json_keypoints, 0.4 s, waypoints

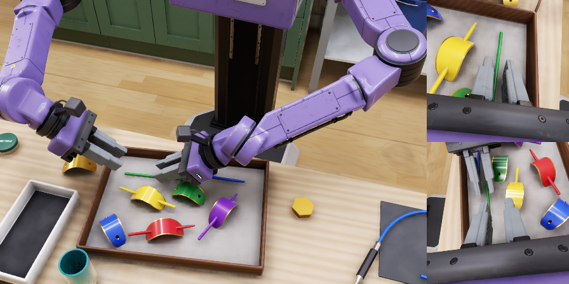R 625 -54 102, -18 72 -67, 97 24 0, 22. L 579 17 33, 19 -79 -59, -97 -24 0, 18. Camera 1045 309 768, -60 -23 -77, -35 94 0
{"right": {"points": [645.8, -141.0, 182.4, 604.6, -59.4, 102.0, 645.0, -49.4, 102.1]}, "left": {"points": [556.3, 111.1, 103.4, 560.8, 12.4, 32.7, 597.3, 21.3, 32.7]}}

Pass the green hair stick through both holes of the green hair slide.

{"right": {"points": [622.3, -141.7, 155.3, 581.9, -59.5, 75.0, 622.4, -50.0, 75.1]}, "left": {"points": [587.6, 153.7, 143.0, 576.4, 59.4, 67.4, 613.9, 62.2, 67.6]}}
